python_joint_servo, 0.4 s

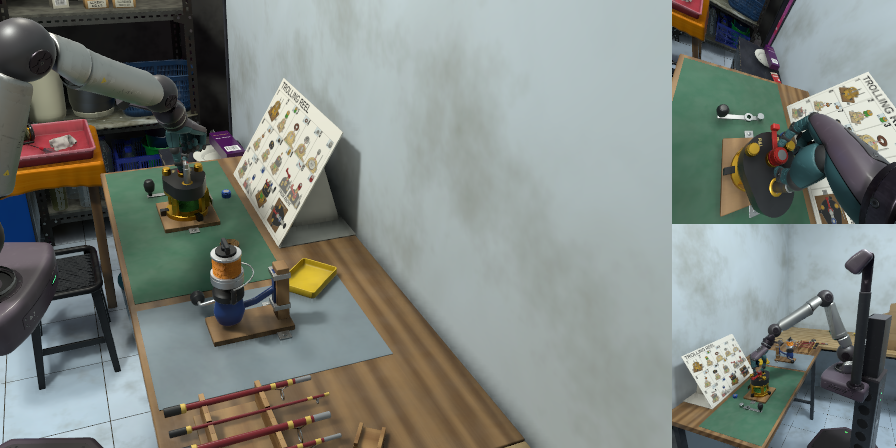R joints -17 25 39 98 0 28 -25, 366 434 142, -1 1 -100, 28 96 1, 16, tips 9 24 124, 21 67 126, 7 45 70, -10 42 62, -22 41 55. Torso joints 575. Base. Camera 639 -1053 794, 5 88 -48, 100 -5 3
arm.servo_j([-0.305, 0.429, 0.674, 1.713, 0.008, 0.483, -0.437])
arm.gripper.move(0.016)
arm.move_thumb(0.009, 0.024, 0.124)
arm.move_index(0.021, 0.067, 0.126)
arm.move_middle(0.007, 0.045, 0.070)
arm.move_ring(-0.010, 0.042, 0.062)
arm.move_little(-0.022, 0.041, 0.055)
torso.move(0.575)
base.move(0.000, 0.000, 0.000)

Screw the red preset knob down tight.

arm.gripper.move(0.000)
arm.move_thumb(0.005, 0.040, 0.123)
arm.move_index(0.026, 0.052, 0.124)
arm.move_middle(0.007, 0.044, 0.069)
